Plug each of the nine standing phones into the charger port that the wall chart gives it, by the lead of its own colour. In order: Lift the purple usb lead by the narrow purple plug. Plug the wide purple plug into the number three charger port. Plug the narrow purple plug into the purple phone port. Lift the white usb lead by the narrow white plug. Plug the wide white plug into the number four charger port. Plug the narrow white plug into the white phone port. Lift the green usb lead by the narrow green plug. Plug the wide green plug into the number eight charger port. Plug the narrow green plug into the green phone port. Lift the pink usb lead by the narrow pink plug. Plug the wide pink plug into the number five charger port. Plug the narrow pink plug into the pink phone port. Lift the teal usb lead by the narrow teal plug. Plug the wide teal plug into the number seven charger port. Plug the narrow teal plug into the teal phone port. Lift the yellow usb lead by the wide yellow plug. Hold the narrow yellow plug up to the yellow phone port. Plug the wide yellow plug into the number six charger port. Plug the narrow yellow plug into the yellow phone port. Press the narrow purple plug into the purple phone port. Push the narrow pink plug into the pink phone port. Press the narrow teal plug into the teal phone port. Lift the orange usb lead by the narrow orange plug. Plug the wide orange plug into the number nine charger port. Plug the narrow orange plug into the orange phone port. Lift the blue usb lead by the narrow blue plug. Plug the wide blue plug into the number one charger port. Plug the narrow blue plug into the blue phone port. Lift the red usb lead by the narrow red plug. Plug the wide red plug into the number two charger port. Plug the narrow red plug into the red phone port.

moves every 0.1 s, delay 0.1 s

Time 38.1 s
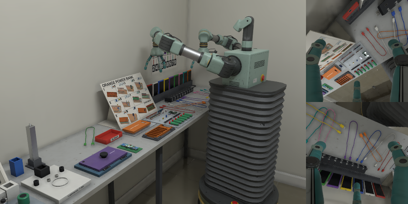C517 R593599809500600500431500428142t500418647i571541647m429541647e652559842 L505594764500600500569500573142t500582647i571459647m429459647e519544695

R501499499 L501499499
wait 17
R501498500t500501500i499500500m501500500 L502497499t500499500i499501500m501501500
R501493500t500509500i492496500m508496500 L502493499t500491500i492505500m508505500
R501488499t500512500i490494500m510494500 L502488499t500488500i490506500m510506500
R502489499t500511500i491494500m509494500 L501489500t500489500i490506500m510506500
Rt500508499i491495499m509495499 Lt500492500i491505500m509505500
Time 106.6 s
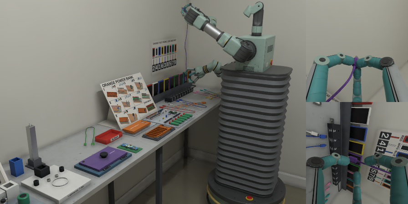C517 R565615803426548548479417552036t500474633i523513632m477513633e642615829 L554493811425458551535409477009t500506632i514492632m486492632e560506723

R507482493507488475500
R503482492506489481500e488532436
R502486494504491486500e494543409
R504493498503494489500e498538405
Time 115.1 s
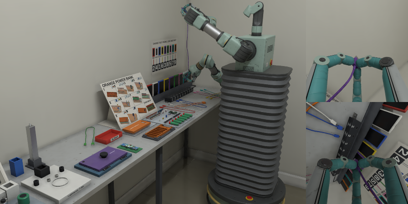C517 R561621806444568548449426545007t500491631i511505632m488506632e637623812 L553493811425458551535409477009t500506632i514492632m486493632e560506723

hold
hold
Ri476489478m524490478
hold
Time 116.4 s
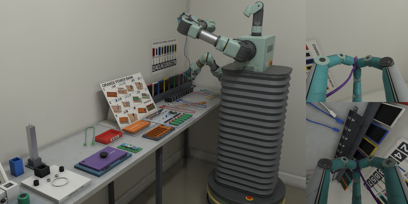C517 R564616816445570546446429545007t500491631i511505632m488506632e641615828 L544516799418486555481415450009t500506632i514493632m486493632e546527715

R518468564496495495500e526458559 L496561495523500461500e488551504
R516468562496496495500t500515487i476487477m524487478 L497562496523498461500
R512471557496496495500 L498563497522495461500
R508474552496496495500 L498562498522492461500
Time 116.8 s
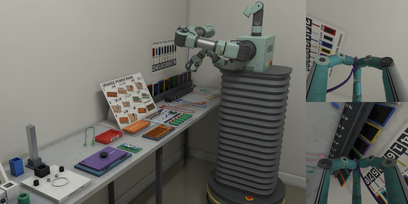C517 R570606839447576539439435545007t500491631i511505633m488506632e650601846 L542539798417512555447450431009t500506632i514493632m486493632e543544717

R504479544496496495500 L498562499522490461500
R501483537497497495500 L498562500522487461500
R496488527497498495500e495489503 L500563502521485462500
R493492518498499496500 L502561505520483463500
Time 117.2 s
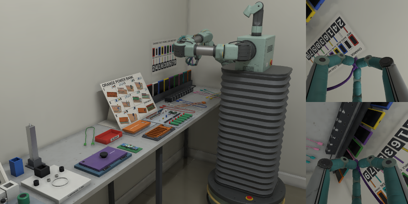C517 R571600854451580533433441545007t500491631i511505633m488506632e653594852 L541562798422536551444497417009t500506632i514493632m486493632e542559718

R491496510498500497500 L505561510519480464500t500495498m527509473
R491498506499500497500 L508559514518478464500
R491498505499500497500 L511559518517476465500
R492498504499500497500 L513559521516474467500t500484486i476513479m523513480
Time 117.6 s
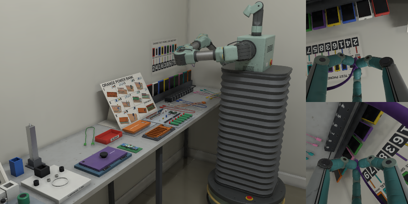C517 R568599859454583531430445546007t500491631i511505633m488506632e649592851 L543585802432559544473536410009t500506632i514493632m486493632e546572723

R492498504499500498500 L514560523515472468500
R492498504499499498500 L515561524514470469500
R491498504498499498500 L515562525512468470500e528539526
R491497505498500497500 L515564526510467471500
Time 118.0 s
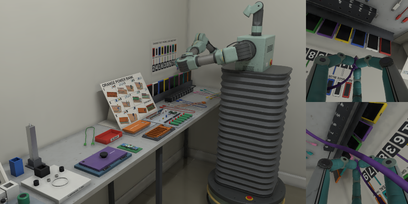C517 R565599861457585529428448546007t500491631i511505633m488506632e646590850 L548607811445576534522552417009t500506632i514493633m486493632e554584731

R490498505498500497500 L514566526508467473500t500484486i475513478m524513479
R489497506498500496500 L512566525507468476500
R487497507498500496500 L508563521505474482500
R486498507498500496500 L502558517503482488500
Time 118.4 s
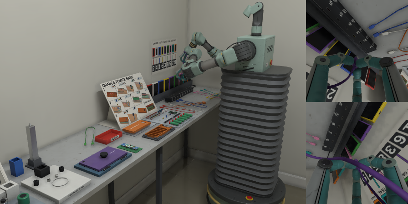C517 R561599863460588526426452548007t500491631i511505633m488506632e641587849 L553631820461589522567544440009t500506632i514493633m486493633e565595740

R486498507498500496500 L492546514502491494500
R488498506498500496500 L483534513
R492497503 L475523515
R497498501 L472516516
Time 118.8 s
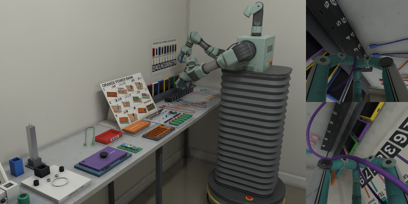C517 R557599866465591524424458549007t500491631i511505633m488506632e636583847 L550648826466592519578539450009t500506632i514493633m486493633e571598745

L475510514
R501497499500500500500 L480505511
L488501506
hold
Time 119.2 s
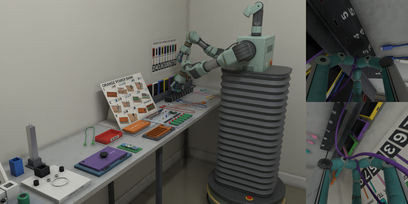C517 R556599867465591523424458549007t500491631i511505633m488506632e635583847 L542653831466592519577539450009t500506632i514493633m486493633e574593750

L498497498
hold
hold
hold
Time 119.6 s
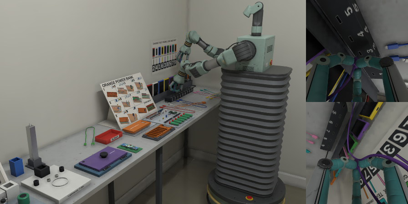C517 R556599867465591523423458549007t500491631i511505633m488506632e635583847 L541653832466592520577539450009t500506632i514493633m486493633e574593750

hold
hold
R502498497
hold
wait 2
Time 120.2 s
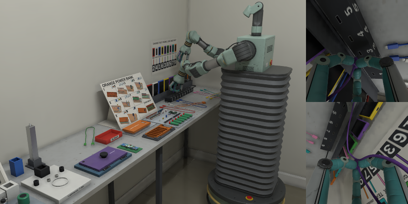C517 R556599867465591523424458549007t500491631i511505633m488506632e636583847 L541653832466592520577540449009t500506632i514493633m486493633e574593750

L504500498500500499500
L506502498500500497500
L507504498
L504504498
L502503498
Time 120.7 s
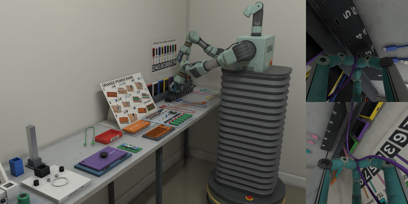C517 R556599867465591523423458549007t500491631i511505633m488506632e636583847 L543654832468593520578537449009t500506632i514493633m486493633e575594750

L501503498
hold
hold
hold
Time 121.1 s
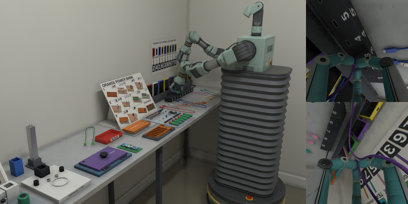C517 R556599867465591523423458549007t500491631i511505633m488506632e636583847 L543655832468593520578538449009t500506632i514493633m486493633e575594751

L501502497
L502503497
L502505497
L502506497
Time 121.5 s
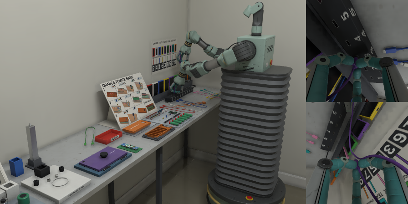C517 R556599866465591523423458549007t500491631i511505633m488506632e636583847 L543655832468593520578538449009t500506632i514492633m486492633e575594751

L502506497
hold
hold
hold
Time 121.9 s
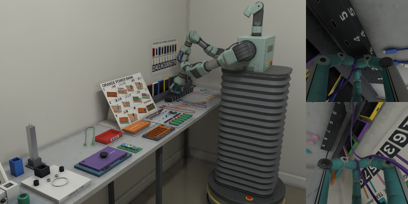C517 R556599866465591523423458549007t500491631i511505633m488506632e635583847 L543656831467592520577538449009t500506632i514492633m486492633e575594751

L503506497
L503509497
L504511496
L504512496
L504512496
